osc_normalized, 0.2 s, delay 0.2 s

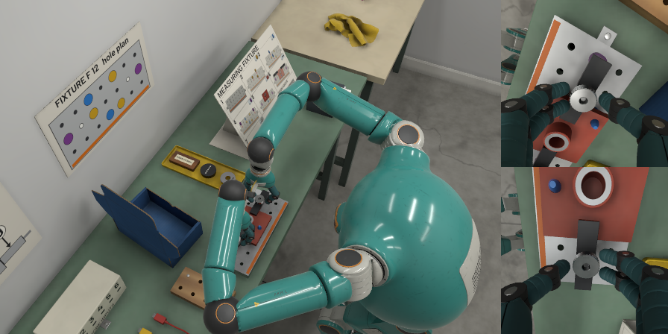R 421 45 79, -1 0 -100, 99 13 -1, 33, tips 0 -25 146, 12 25 147, -12 24 147. L 424 205 77, 1 1 -100, 91 42 1, 32, tips 0 25 145, 12 -25 147, -12 -24 147. Base. Camera 81 766 1272, 28 -54 -79, -89 -45 -1

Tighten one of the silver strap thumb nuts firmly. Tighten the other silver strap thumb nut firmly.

[0.003, -0.007, -0.002, 0.000, -0.001, 0.647, 0.48, 0.000, 0.000, 0.000, 0.000, 0.000, 0.000, 0.000, 0.000, 0.000, -0.005, -0.001, 0.003, 0.000, 0.003, 0.662, 0.49, 0.000, 0.000, 0.000, 0.000, 0.000, 0.000, 0.000, 0.000, 0.000, 0.000, 0.000, 0.000]
